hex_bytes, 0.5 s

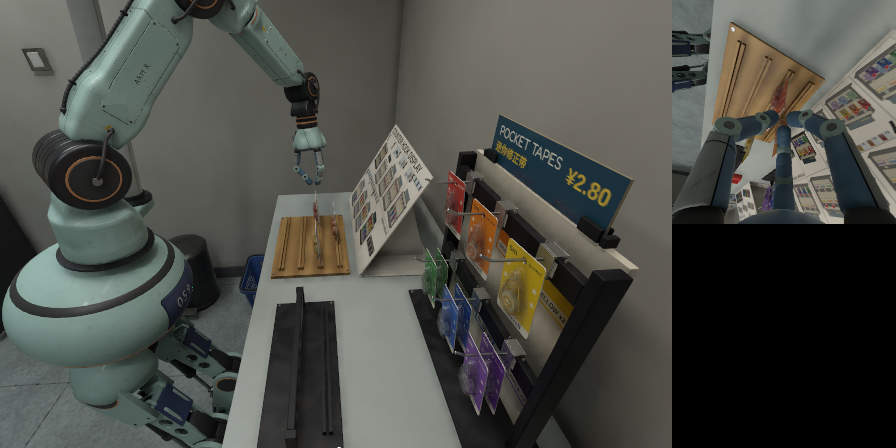R -71 390 881, 10 97 -20, 99 -9 5, 10, tips 0 -16 146, 10 6 146, -10 6 147. Base. Camera 530, -1 53 85, 100 2 0

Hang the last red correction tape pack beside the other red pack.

7F07ED96981780C7FBDFE8008008008328278007C58267FD800800800
